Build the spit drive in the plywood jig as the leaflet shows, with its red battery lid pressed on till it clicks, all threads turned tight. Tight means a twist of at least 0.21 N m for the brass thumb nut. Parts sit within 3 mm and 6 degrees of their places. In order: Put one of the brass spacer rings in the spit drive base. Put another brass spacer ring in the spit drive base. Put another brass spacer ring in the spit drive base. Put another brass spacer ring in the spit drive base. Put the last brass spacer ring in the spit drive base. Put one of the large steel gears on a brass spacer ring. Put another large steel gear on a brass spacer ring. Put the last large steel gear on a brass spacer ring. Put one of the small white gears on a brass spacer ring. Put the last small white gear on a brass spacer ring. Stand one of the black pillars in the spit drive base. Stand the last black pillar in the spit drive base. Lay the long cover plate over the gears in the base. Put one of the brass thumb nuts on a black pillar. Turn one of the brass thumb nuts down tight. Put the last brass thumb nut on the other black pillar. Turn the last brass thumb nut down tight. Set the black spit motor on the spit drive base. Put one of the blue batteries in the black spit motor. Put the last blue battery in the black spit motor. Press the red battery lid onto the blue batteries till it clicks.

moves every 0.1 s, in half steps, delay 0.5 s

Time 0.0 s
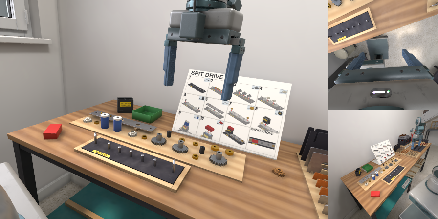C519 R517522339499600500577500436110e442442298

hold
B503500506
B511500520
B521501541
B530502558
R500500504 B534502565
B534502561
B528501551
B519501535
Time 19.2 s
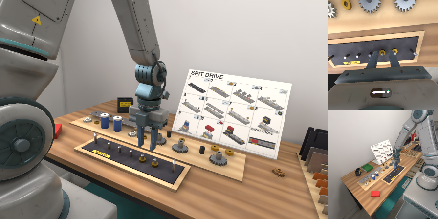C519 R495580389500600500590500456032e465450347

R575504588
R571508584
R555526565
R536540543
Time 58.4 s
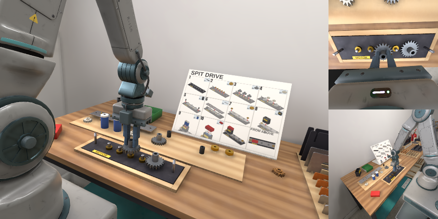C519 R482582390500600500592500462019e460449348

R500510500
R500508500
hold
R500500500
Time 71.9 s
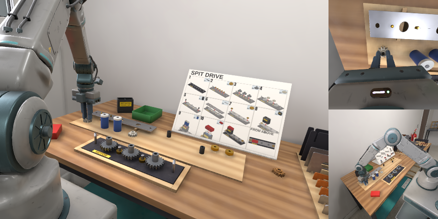C519 R422591456500600500595500470016e435477388

R571474413498506501500
R574490409
R575500407498506501500
R574500405499506498500
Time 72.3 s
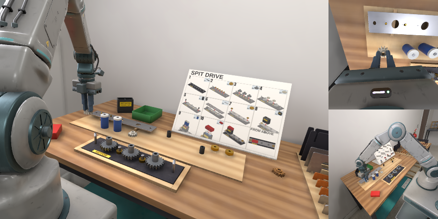C519 R425578452500600500595500470016e437470382

R575500407499506498500
R575500407499504498500
R575500407498504501500
R575500407500504500500
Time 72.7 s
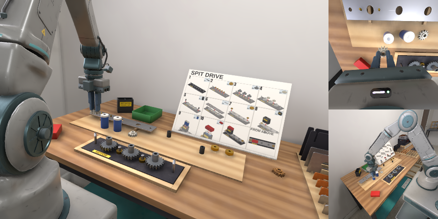C519 R439573435500600500594500467016e443459368

R573502407500506500500
R571508411
R554528432497504499500
R537544456
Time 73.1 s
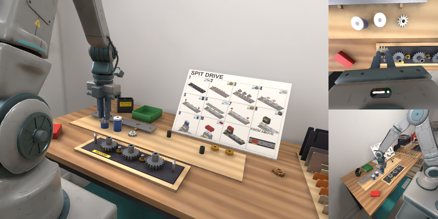C519 R454573416500600500593500463016e448452356

R516544482
R505530493
R502516499
R500508500
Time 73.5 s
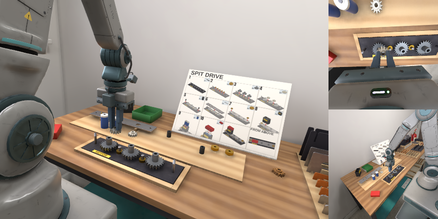C519 R468574398500600501592500460016e453447345

hold
R500502500
hold
hold
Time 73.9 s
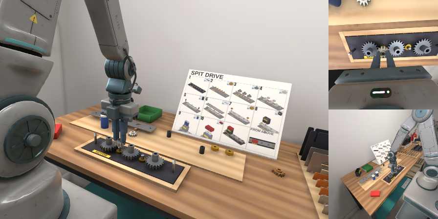C519 R472582394500600500591500460016e455449348

hold
hold
R500502500
R500506500500498500500
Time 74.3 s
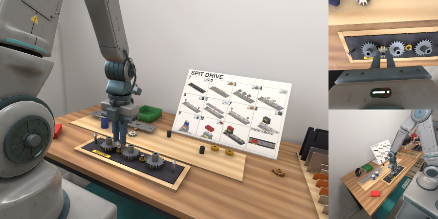C519 R472582394500600500591500460016e456449349

R500508500500496500500
R500510500
R500510500
R500510500
R500510500
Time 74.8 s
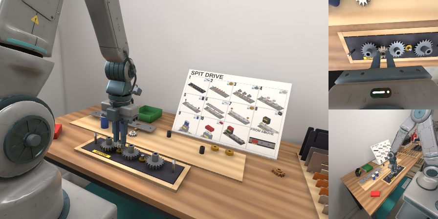C519 R472583394500600500591500460016e456449350

R500510500
R500510500
R500510500
R500508500
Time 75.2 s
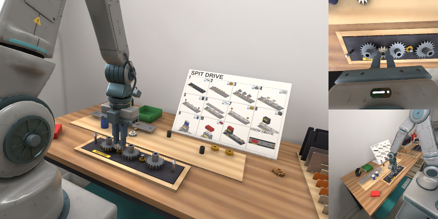C519 R472585394500600500592500461016e457450351

hold
hold
R500502500500500500510
hold
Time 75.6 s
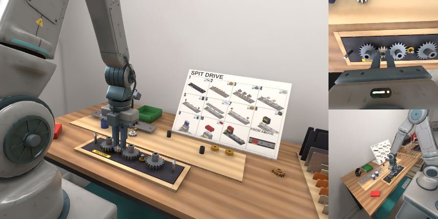C519 R472587394500600500592500461016e457451353

hold
hold
hold
hold
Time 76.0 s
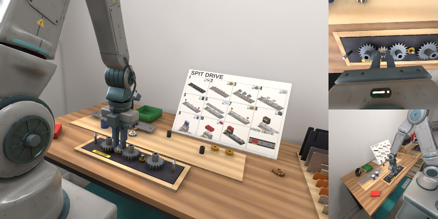C519 R472587394500600500592500461018e457451354

R500486500
R502468504
R503444516
R506432535500500500503
R509444565
R514466589500500500505
R516488603
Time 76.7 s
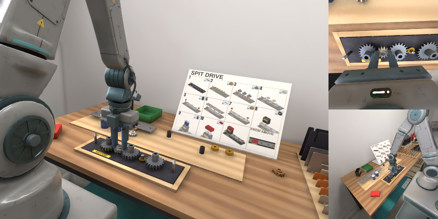C519 R472587394500600500592500461026e457451354

R516498608500500500508e506534568
R513512602
R513528591
R510542564
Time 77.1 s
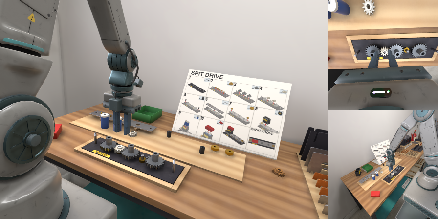C519 R473575401501600500592500461026e455448347

R506548535
R502540513
R501526502
R501514497
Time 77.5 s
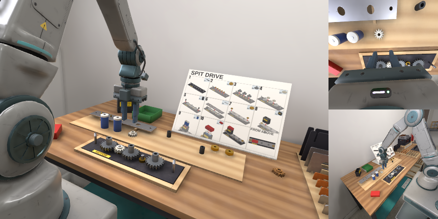C519 R476574422500600500592500461034e457455360

R499506498
hold
R500500500
hold
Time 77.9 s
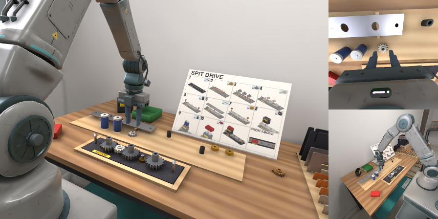C519 R477583431500600500592500461034e459462371

hold
R500500500
R500502500
R500512500
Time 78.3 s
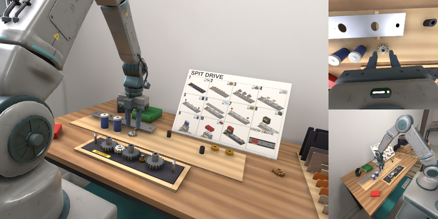C519 R477585430500600500592500461034e459462372

R499524498
R499532498
R499530498
R500518500
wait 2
R500500500500500500475
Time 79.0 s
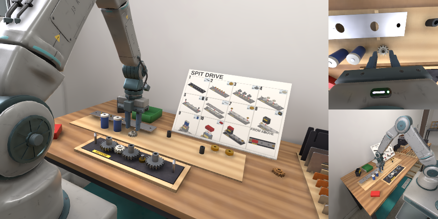C519 R477588430500600500592500461034e459463373

hold
hold
hold
hold
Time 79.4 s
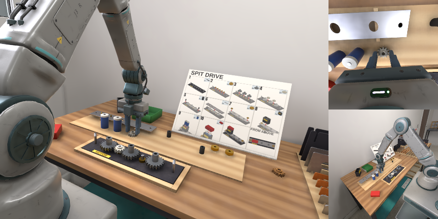C519 R477591430500600500592500461034e460465375

hold
R502486499
R503468496
R505438487500502500500
R509420472500506500500
R518424445500510500500
R526444419500512500500
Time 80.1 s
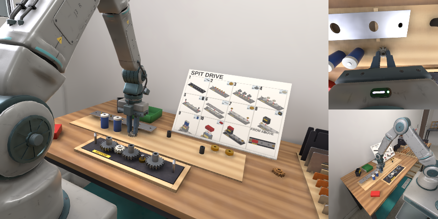C519 R477591430500600500592500461017e460465375

R532470400498516501500
R534488395498516501500
R535498392498518501500
R536502394500518500500
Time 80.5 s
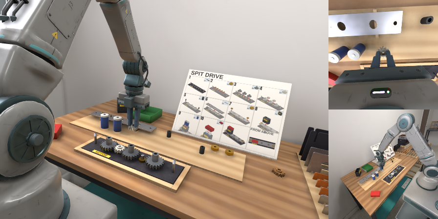C519 R478581428500600500592500460017e459460368

R534508395500516500500
R530518406500514500500
R522532434498510501500
R511542464498506501500
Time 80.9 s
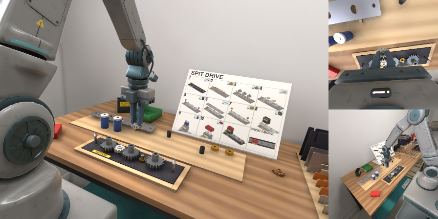C519 R484573410500600500587500451017e458451353

R505538487
R501524497
R500510500
R500506500
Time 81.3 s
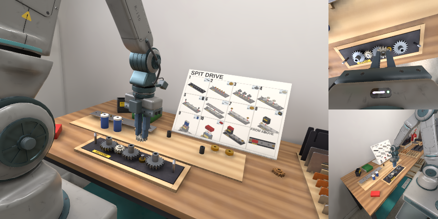C519 R490575389500600501581500442017e459448343

hold
R500502500
hold
hold
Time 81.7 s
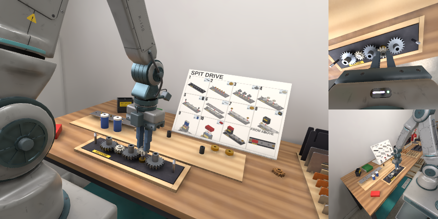C519 R492581385500600500580500439017e462449346

hold
R500502500
R498506501
R498510501
R500510500
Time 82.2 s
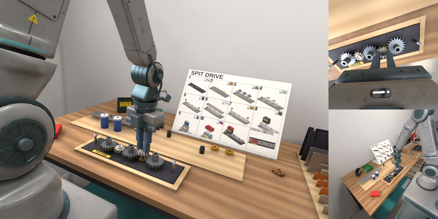C519 R492582385500600500580500439017e463450347

R500510500
R500510500
R500510500
R500510500
R500510500
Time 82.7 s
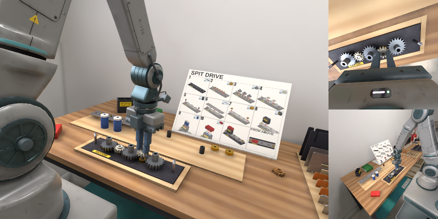C519 R492583385500600500580500439017e463450348

R500510500
R500508500
hold
hold
